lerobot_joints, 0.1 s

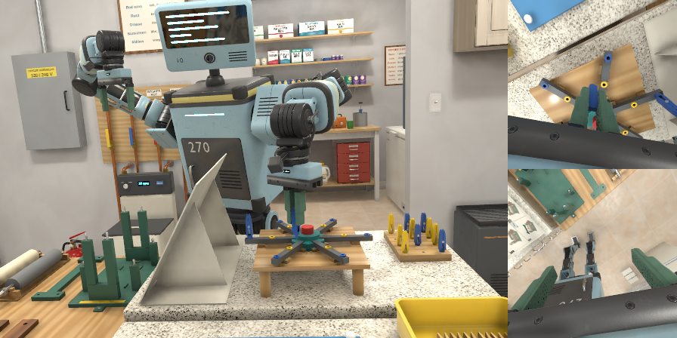R joints 143 43 -90 109 -51 106 -108, 326 -191 1317, 0 0 -100, 0 -100 0, 110. L joints -53 128 45 61 116 -79 -13, 527 527 1068, -1 -1 -100, -22 -98 1, 11. Torso joints 504. Base. Camera 1292 885 1336, -85 -50 -18, -50 86 -6
{"right_j1.pos": 142.8, "right_j2.pos": 43.1, "right_j3.pos": -89.9, "right_j4.pos": 109.0, "right_j5.pos": -50.8, "right_j6.pos": 106.1, "right_j7.pos": -108.5, "right_grip.pos": 100, "left_j1.pos": -52.9, "left_j2.pos": 128.0, "left_j3.pos": 45.3, "left_j4.pos": 60.8, "left_j5.pos": 116.2, "left_j6.pos": -78.6, "left_j7.pos": -13.0, "left_grip.pos": 10, "t1.pos": 504.0, "forward.pos": 0.0, "left.pos": 0.0, "turn_left.pos": 0.0}

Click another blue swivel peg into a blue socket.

{"right_j1.pos": 142.9, "right_j2.pos": 43.1, "right_j3.pos": -89.8, "right_j4.pos": 109.1, "right_j5.pos": -50.7, "right_j6.pos": 106.1, "right_j7.pos": -108.3, "right_grip.pos": 100, "left_j1.pos": -58.0, "left_j2.pos": 134.6, "left_j3.pos": 46.6, "left_j4.pos": 53.2, "left_j5.pos": 119.6, "left_j6.pos": -77.5, "left_j7.pos": -7.8, "left_grip.pos": 0, "t1.pos": 503.9, "forward.pos": 0.0, "left.pos": 0.2, "turn_left.pos": 0.0}
